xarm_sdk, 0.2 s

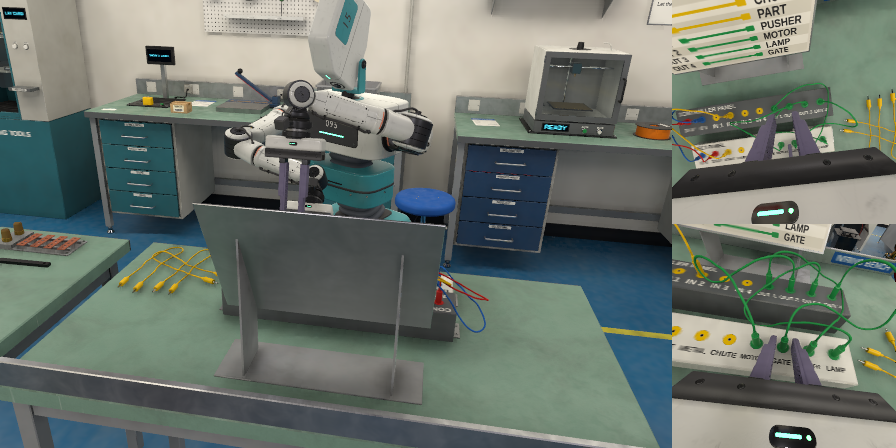R 496 191 69, 67 38 -63, 50 -86 1, 28. L 602 269 263, 20 11 -97, 49 -87 0, 30. Base. Camera 1434 1078 725, -71 -58 -39, -64 77 3
right.set_servo_cartesian([495.6, 190.8, 69.4, 178.8, -50.7, 31.1])
right.set_gripper_position(183)
left.set_servo_cartesian([601.5, 268.7, 263.4, -180.0, -13.5, 29.4])
left.set_gripper_position(202)
base.move(0.0, 0.0, 0.0)

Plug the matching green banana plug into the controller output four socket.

right.set_servo_cartesian([495.5, 191.2, 69.3, 178.7, -50.5, 31.3])
right.set_gripper_position(200)
left.set_servo_cartesian([601.6, 268.8, 263.1, -180.0, -13.5, 29.4])
base.move(0.1, 0.0, 0.0)
